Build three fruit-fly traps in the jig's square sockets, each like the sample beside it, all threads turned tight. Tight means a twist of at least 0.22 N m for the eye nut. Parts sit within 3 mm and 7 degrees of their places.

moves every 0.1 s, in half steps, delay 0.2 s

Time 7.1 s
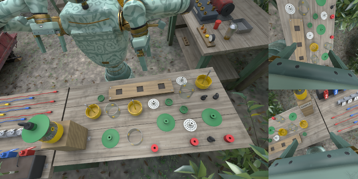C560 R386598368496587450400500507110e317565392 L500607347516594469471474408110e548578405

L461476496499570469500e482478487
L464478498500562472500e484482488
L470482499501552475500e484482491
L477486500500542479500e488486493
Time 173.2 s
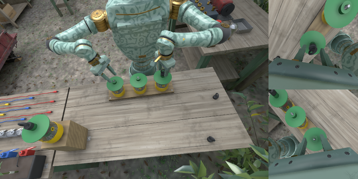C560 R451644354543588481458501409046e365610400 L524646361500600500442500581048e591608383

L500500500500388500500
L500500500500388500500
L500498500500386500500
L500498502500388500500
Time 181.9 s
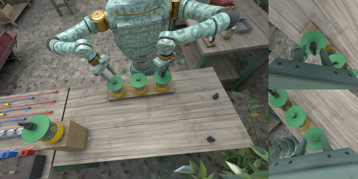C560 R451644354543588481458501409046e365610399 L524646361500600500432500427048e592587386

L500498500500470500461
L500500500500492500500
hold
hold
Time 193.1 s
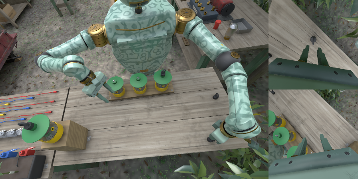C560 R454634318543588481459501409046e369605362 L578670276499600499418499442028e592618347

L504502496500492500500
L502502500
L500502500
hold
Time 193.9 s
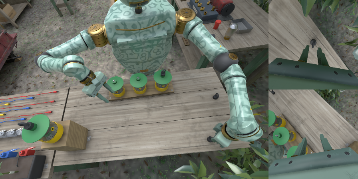C560 R454634318543588481459501409046e369605362 L580672274499600500426499433028e590618346

L500538500
L500546500
L502542500
L502532502
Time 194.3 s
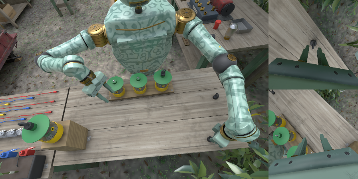C560 R454634318543588481459501409046e369605362 L580676274499600500426499433028e589620346

L500520502
L498510500
L498504500
L500500500
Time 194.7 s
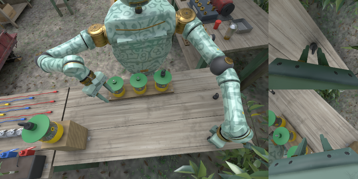C560 R454634318543588481459501409046e369605362 L580684274499600500426499433028e587624346

hold
L500498502500500500478
L500498502
hold
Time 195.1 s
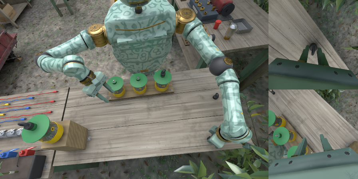C560 R454634318543588481459501409046e369605362 L580684274499600500426499433028e587624346

hold
L500496500
L500478502
L494458503
L479444514
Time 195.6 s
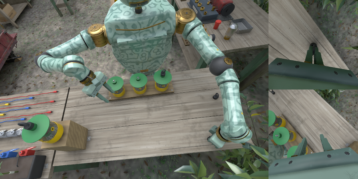C560 R454634318543588481459501409046e369605362 L580684274499600500426499433007e588623346

L459440529e535472513
L442444541
L429454550
L423458552
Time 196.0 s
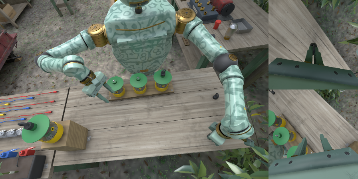C560 R454634318543588481459501409046e369605362 L575674277499600499426499433007e593620348

L423458552
L423460552
L423458554
L425460554
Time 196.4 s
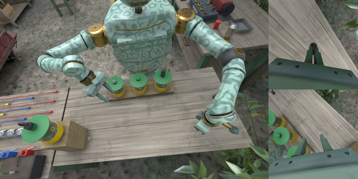C560 R454634318543588481459501409046e369605362 L560664287499600499426499433007e597615350

L423458552
L421458551
L421458551
L425460552
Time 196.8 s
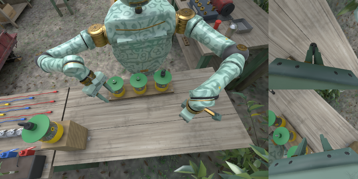C560 R454634318543588481459501409046e369605362 L544656298499600499426499433007e596609349

L425460552
L423460552
L425460552
L436464545500500500500
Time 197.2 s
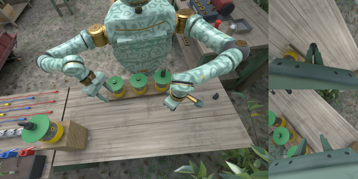C560 R454634318543588481459501409046e369605362 L528647309500600500426499433007e590601346

L447470535
L462478525
L477488516
L491494509
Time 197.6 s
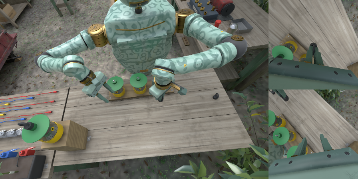C560 R454634318543588481459501409046e369605362 L514640319500600499426500433007e582593343

hold
hold
L500500500
hold
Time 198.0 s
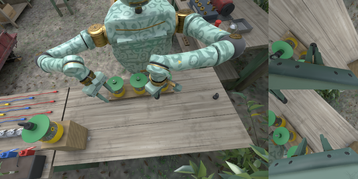C560 R454634318543588481459501409046e369605362 L512638321500600500426500433007e580591343

hold
B499498500
B496493500
B491485500
B486477500
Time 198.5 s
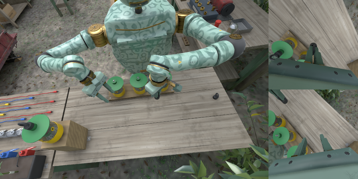C560 R454634318543588481459501409046e368605362 L511639321500600500426500433007e580591343

B482470500
B479465500
L498498502 B478463500
B477461500
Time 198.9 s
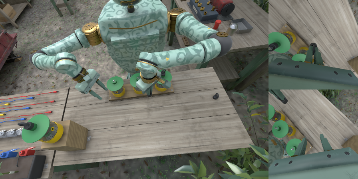C560 R442634324543588481459501409046e359605367 L500639326500600500426500433007e570591347

B478462501
B479465501
B481468500
B485474500
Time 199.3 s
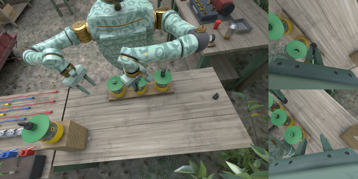C560 R425634332543588481459501409046e342605375 L483638334500600500426500433007e553591355

B489481500
B494489500
hold
hold
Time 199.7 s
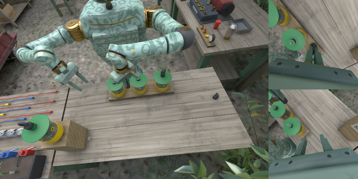C560 R415634337544588481459501409046e330605380 L472638340500600500426500433007e541591361

hold
hold
hold
L481500508500496500500
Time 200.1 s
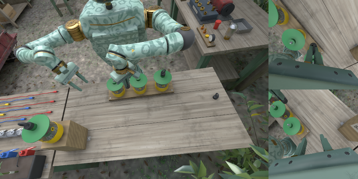C560 R415634337543588481459501409046e329605380 L472639339500600500426500433007e541591361

L460502517500490500500
L439502527500486500500
L427502532500484500500
L425502531500484500500
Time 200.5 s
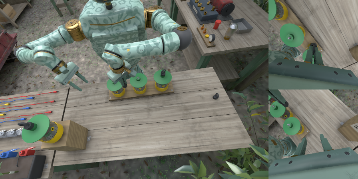C560 R415634337543588481459501409046e329605380 L467639342500600500429500429007e537590361

L427502530500484500500
L435502528500486502500
L446502523500488502500
L462500517500492500500
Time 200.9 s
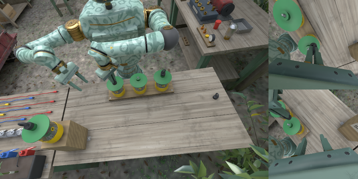C560 R415634337543588481459501409046e329605380 L451640348500600500438500422007e524587359

L477500510500494500500
L490502505
L498502502
hold
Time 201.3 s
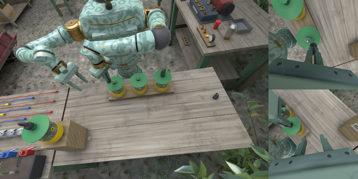C560 R415634337543588481459501409046e329605380 L444640351500600500443500418007e515585359

hold
hold
L523504516
L540508530
L532508525
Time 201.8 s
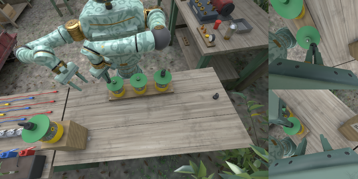C560 R415634337543588481459501409046e329605381 L444640351500600500443500418007e515585359

L513508511
L502510502
L500510500
L500510500
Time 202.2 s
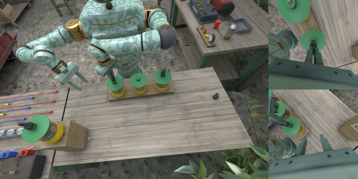C560 R415633337543588481459501409046e329605381 L449642355500600500443500418007e521586359

L500510502
L500506502
hold
hold
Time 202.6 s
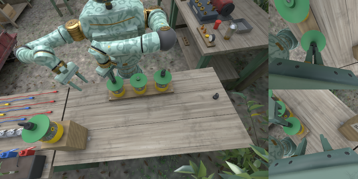C560 R415634337543588481459501409046e329605381 L449645355500600500443500418007e521587358

L500502500500544500500
L500502502500586500500
L500502502500604500500
L500502502500606500500e497556492
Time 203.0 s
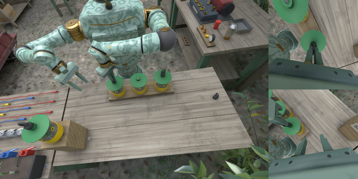C560 R415634337543588481459501409046e329605381 L449645355500600500434500425007e521589358

L500502502500608500500
L500502502500608502500
L498502502500606502500
L498502502500608502500e488554499
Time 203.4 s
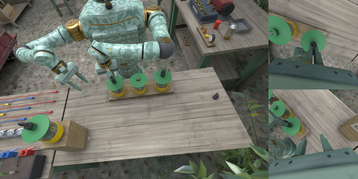C560 R415634337543588481459501409046e329605381 L449645355500600500400500492007e521599356

L498502502500608502500
L498502502500606502500
L498502502500606502500e494522499
L498502502502606502500e500508500
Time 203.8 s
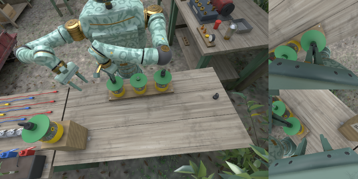C560 R415634337543588481459501409046e329605381 L450645355500600500424500565007e519609356

L498502502502608502500e500508500
L496502502502608502500e498516502
L496502504502606502500
L498502504502600502540
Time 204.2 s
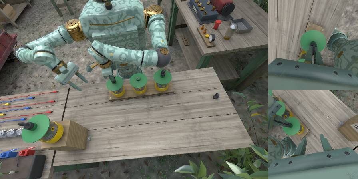C560 R415634337543588481459501409046e329605381 L450645355501600500491500600007e518611356

L498502504502568502540
L498502504502532502533
L500498502500510502500
hold
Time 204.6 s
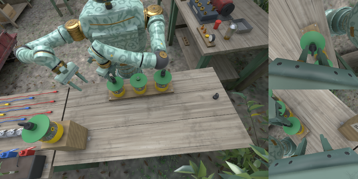C560 R415634337543588481459501409046e329605381 L449645355501600500554500584046e516616356

hold
L500500500
hold
hold
hold
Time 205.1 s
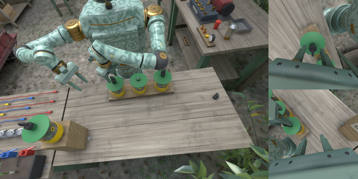C560 R415634337543588481459501409046e329605381 L449645355500600500558500582048e516617357

L500498502500456500500
L500498500500414500500
L502500500500396500500e512460497
L502500500500394500500
L500498500500394500500
